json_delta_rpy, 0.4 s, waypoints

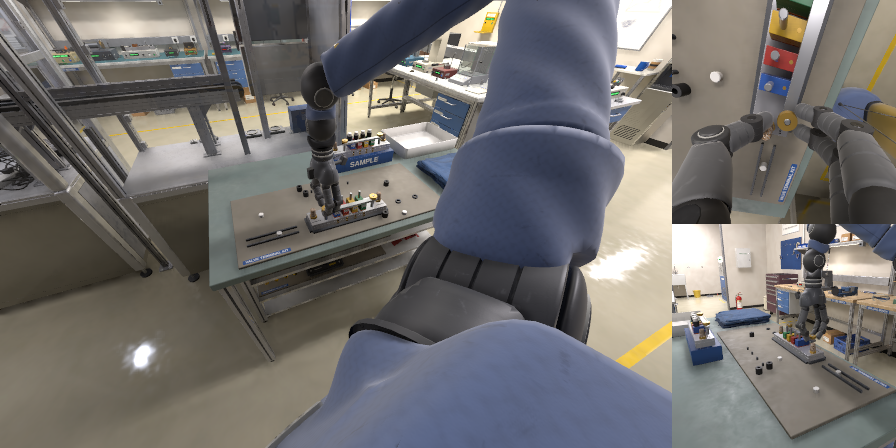R 530 -483 96, -1 0 -100, -97 26 1, 27, tips 0 -25 176, 15 23 178, -15 24 178. Base. Head -48 44. Camera 109 -69 585, 48 -53 -70, -74 -67 0

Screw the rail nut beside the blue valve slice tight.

{"arm": {"position": {"x": 0.2, "y": -0.3, "z": -0.5}, "rotation": {"roll": 0.1, "pitch": 0.1, "yaw": 0.5}, "grip": 0.12, "thumb": {"thumb_x": 0.0, "thumb_y": 5.0, "thumb_z": 0.0}, "index": {"index_x": 0.0, "index_y": -4.0, "index_z": 0.0}, "middle": {"middle_x": 0.0, "middle_y": 0.5, "middle_z": -0.6}}, "head": {"pan": 0.1, "tilt": 0.0}}
